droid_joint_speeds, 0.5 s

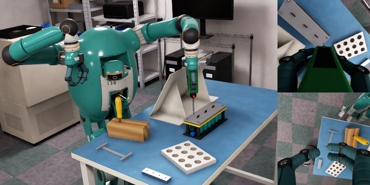R joints 89 87 -48 107 -71 109 105, 402 -333 333, 0 0 -100, -51 86 0, 14, tips 0 -16 129, 12 15 131, -12 15 131. L joints 111 41 -89 60 -72 89 6, 590 124 242, 1 0 -100, 82 -57 0, 36, tips 0 27 145, 12 -26 146, -12 -26 146. Torso joints 473. Base. Camera 1697 -846 793, -79 49 -35, 55 83 -8

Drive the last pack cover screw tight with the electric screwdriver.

[0.00, 0.00, 0.00, 0.00, 0.00, 0.00, 0.00, 0.89, 0.000, 0.000, 0.000, 0.000, 0.000, 0.000, 0.000, 0.000, 0.000, 0.03, 0.14, 0.02, 0.37, 0.01, -0.04, 0.24, 0.83, 0.000, 0.000, 0.000, 0.000, 0.000, 0.000, 0.000, 0.000, 0.000, 0.000, 0.000, 0.000, 0.000]
